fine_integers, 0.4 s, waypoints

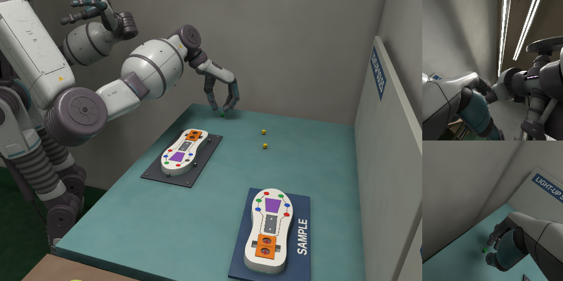R 626 -80 48, 2 -1 -100, 98 -21 2, 17, tips 21 39 153, 34 77 155, 9 76 155. L 163 39 345, -87 -49 1, -40 72 -57, 119, tips 21 13 152, 30 -130 154, 6 -130 154. Base. Camera 395 -1182 525, 16 86 -48, 99 -17 1
62610,-7986,4807,24272,19673,132,1682,2125,3931,15335,3362,7657,15501,947,7649,15450,16316,3863,34517,-771,-16321,8679,11900,2139,1350,15195,2990,-12958,15360,577,-13009,15449,0,0,0

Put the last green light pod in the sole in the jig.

63129,-7319,3681,24324,19592,146,1676,2164,3887,15334,3333,7719,15508,949,7681,15456,16330,3913,34471,-773,-16322,8680,11900,2134,1347,15195,2990,-12955,15361,573,-13005,15450,-9,1,0
